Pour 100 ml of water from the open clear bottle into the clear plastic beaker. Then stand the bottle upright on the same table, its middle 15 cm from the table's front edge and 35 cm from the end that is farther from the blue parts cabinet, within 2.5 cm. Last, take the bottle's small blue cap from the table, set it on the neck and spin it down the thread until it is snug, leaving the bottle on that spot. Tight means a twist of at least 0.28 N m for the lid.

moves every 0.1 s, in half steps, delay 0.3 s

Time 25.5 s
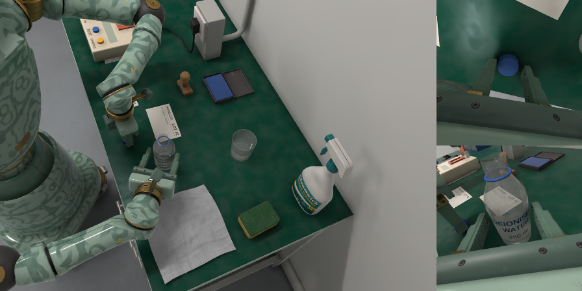C560 R482717365517526595598500482067e409689280 L456729380500600500548500412040e467677451

R501502514
R501500508
hold
hold
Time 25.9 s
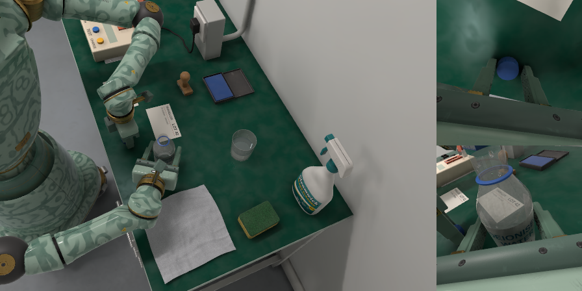C560 R483720371517526595598500482067e411691286 L456731380500600500548500412040e466679452

hold
R500498500500500500495 L500498500500500498495
hold
R498498500500500500495
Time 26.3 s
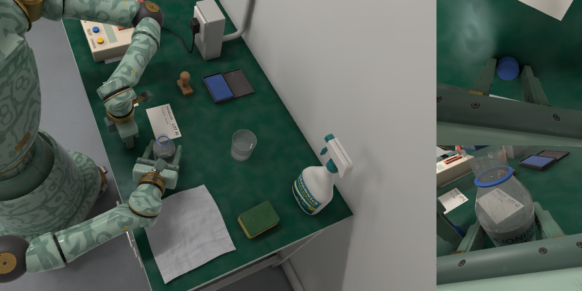C560 R483720371517526595598500482067e411691286 L456731380500600500548500412040e466679452

L498500500500500500495
R498500500500500500495
L498498500500500500495
hold
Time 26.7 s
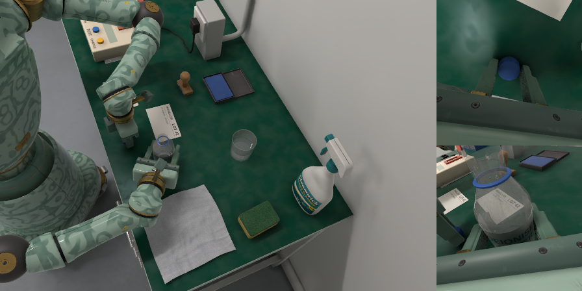C560 R483720371517526595598500482057e411691286 L456730380501600500548500412031e466679451

hold
R500500500500500500495
hold
hold
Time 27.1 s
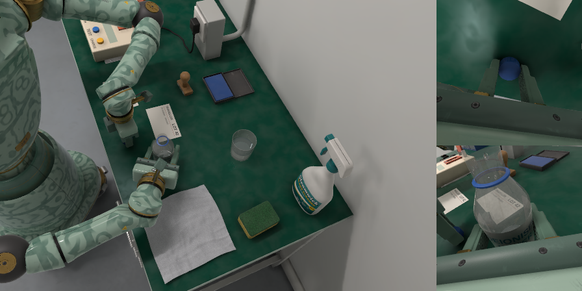C560 R483720371517526595598500482055e411691286 L456730380501600500548500412031e466679451

L500490500500494500490
L500478500500488500500
L500460500500476502500
L502446500500460502500
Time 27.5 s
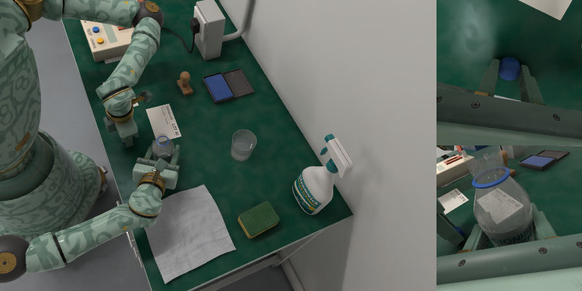C560 R483720371517526595598501482055e411691286 L456730380501600500550500413030e466679451

L504434500500444500500
L506426498502430500500
L512424493502422502500
L515422491502418502500
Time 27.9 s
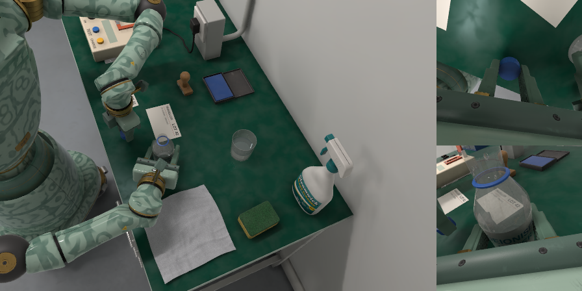C560 R483720371517526595598501482055e411691286 L456721380500600500567499426030e469673451

L519424491502418502500
L523426488502418502500
L527432484500418500500e499434488
L531438482500418500500e497440486
